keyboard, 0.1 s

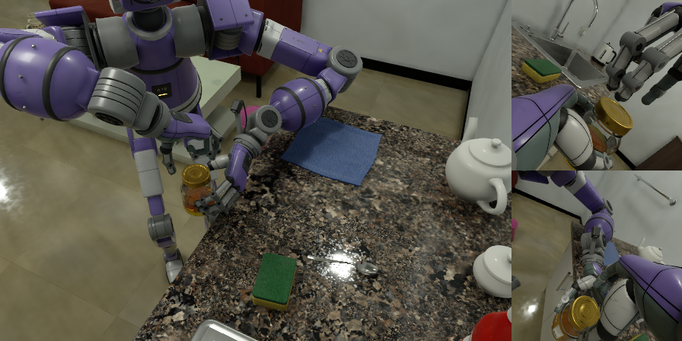R -128 542 567, 0 100 0, 83 0 55, 67, tips 15 6 124, 24 88 126, 6 88 125, -10 40 67. L -128 632 567, -88 34 -32, -34 0 94, 59, tips 15 -11 124, 21 -84 125, 4 -86 125, -13 -86 121. Camera 694, 0 71 70, 100 1 0

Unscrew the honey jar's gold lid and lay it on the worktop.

R> d1 f3 x1 L> x15
